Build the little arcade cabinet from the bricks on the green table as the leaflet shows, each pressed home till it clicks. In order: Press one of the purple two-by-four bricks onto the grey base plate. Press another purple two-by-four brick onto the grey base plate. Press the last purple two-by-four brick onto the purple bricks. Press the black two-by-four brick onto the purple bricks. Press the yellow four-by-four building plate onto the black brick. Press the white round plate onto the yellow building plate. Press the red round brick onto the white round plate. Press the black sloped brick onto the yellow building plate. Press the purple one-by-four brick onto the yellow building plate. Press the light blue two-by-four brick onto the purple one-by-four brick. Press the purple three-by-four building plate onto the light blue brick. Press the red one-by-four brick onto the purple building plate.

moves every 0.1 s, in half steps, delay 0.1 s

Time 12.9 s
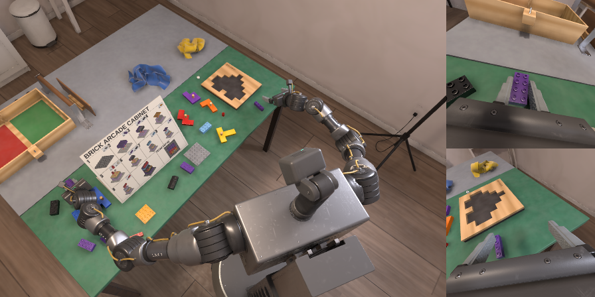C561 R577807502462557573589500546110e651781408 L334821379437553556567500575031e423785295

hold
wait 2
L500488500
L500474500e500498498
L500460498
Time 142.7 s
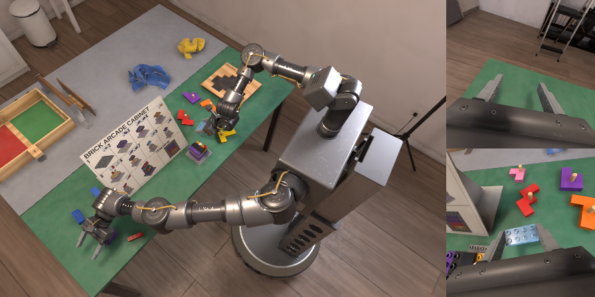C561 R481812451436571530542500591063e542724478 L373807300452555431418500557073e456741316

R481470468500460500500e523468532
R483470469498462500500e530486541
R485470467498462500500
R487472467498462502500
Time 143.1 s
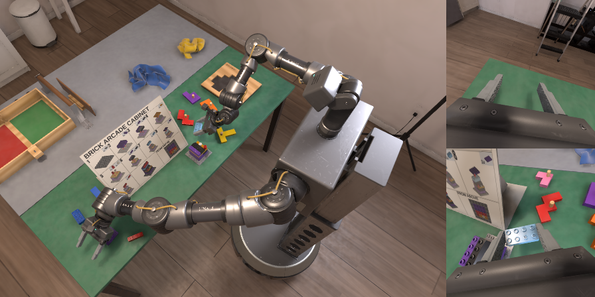C561 R477805445431571511515499599063e546716485 L374807300452555431418500557073e456741317

R488472464498460502500e520486528
R492472462500460500500e524498524
R494472463500462500500
R496472461498462500500
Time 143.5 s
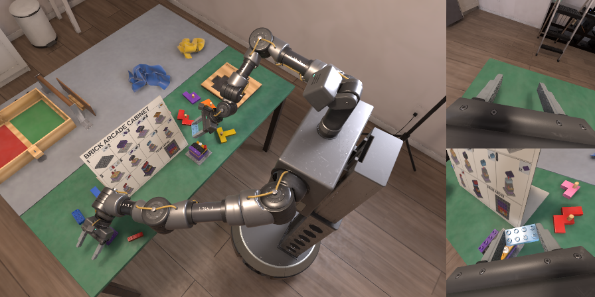C561 R475799437430571490486499599063e550713489 L374807300452555431418500557073e456741317

R498470461498462500500
R501472460500462500500
R503474460500462500500
R503480460500462500500
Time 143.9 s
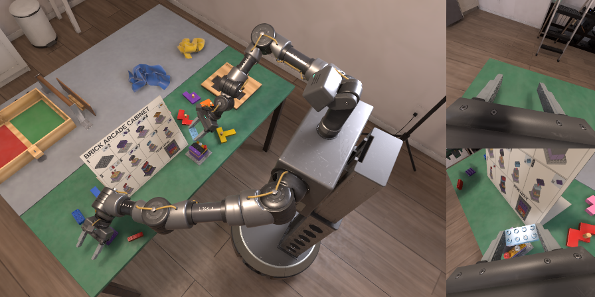C561 R474793428436571471458499591063e551709491 L374807300452555431418500557073e456741316

R505486460498462500500
R505498460498464500500
R506510464500468500500
R505526468500472500500
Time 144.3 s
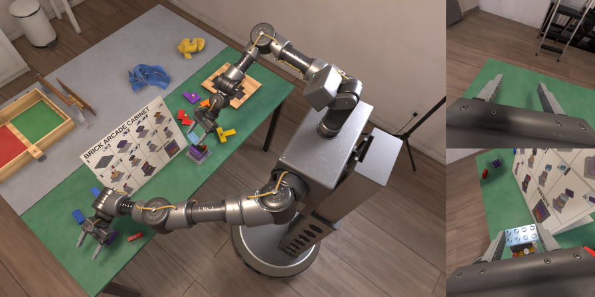C561 R475791420446571454435500576063e550708490 L374807300452555431418500557073e456741316

R504538476500478500500e486524486
R502540486500488500500e488526488 Le499496506
R501534492500494500500e493522491
R502522498
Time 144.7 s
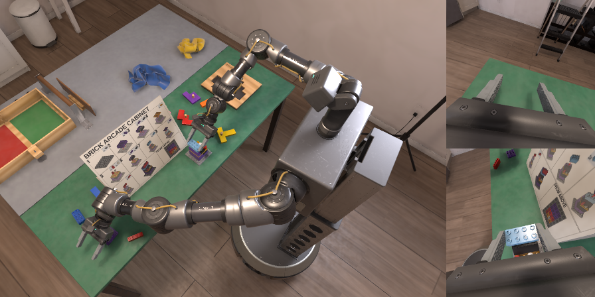C561 R476799415453571447425500566063e547713487 L373807300452555431418500557073e456741317

R502512500500498500500
hold
hold
R500500500
hold
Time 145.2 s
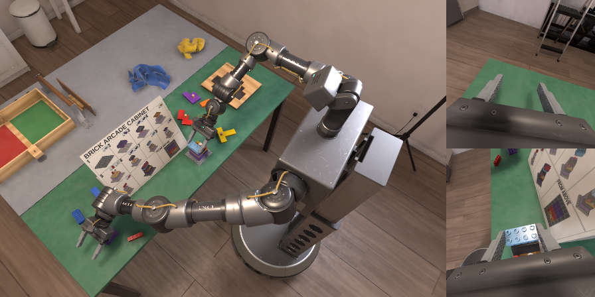C561 R476801415454571447424500566063e547715486 L374807300452555431418500557073e456740317

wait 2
R502502502500502502500
R503504507
R503504507
R502504502
R502506500
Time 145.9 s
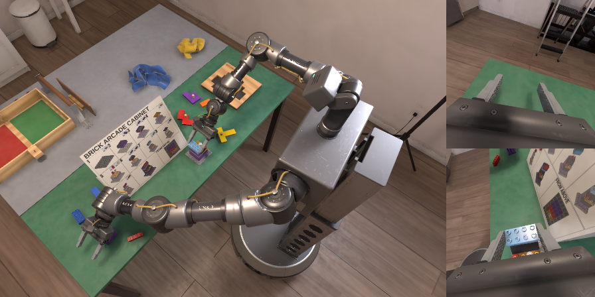C561 R476802416453570447425499566063e547716487 L374807300452555431418500557073e456740317

R500506498
R498504498
hold
R502502500
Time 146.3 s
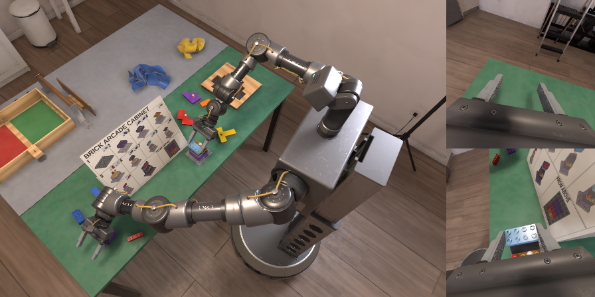C561 R476803416453570447425499566063e547717486 L373807300452555431418500557073e456740317

R506502503
R503502505
R497502504
R496502499500500500500
